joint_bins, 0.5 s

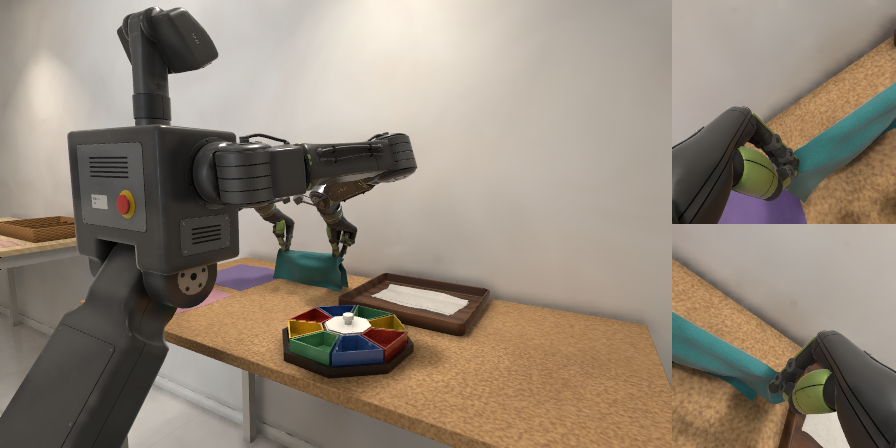R joints 98 27 -111 97 -126 59 -94, 567 -70 120, 3 6 -100, 100 1 3, 0, tips 14 51 120, 22 43 123, 6 58 125, -10 43 56, -22 42 51. L joints 50 27 -44 100 29 -86 46, 567 127 118, 2 -7 -100, -100 1 -3, 0, tips 17 -37 123, 22 -44 124, 6 -46 125, -10 -43 56, -22 -41 51. Torso joints 413. Base. Camera -447 -693 386, 84 52 -14, 53 -85 1

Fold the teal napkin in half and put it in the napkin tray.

115 125 124 122 114 122 136 0 128 128 128 128 128 128 128 128 128 128 128 128 128 128 128 118 128 125 121 122 141 127 0 128 128 128 128 128 128 128 128 128 128 128 128 128 128 128 128 128 128 128
